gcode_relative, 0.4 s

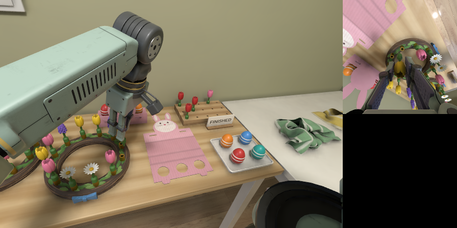R 624 -73 143, 25 6 -97, -25 97 -1, 24. Camera 311 132 455, 49 -66 -58, -77 -64 8

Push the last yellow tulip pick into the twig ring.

G91 G1 X0.7 Y9.0 Z-18.9 A0.1 B0.1 C0.3 S20.1
